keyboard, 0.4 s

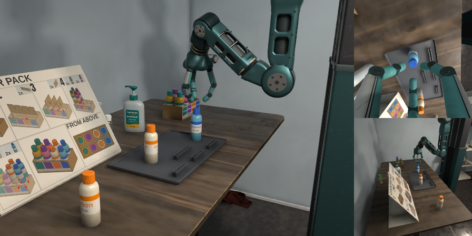R 70 242 1114, 0 100 0, 27 0 -96, 38, tips 0 -27 152, 23 14 153, -24 14 152. Base. Camera 398, 0 27 96, 100 -1 0

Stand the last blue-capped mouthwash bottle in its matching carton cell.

> f25 x1 thumb 0 2 0 index -1 -1 0 middle 1 0 0
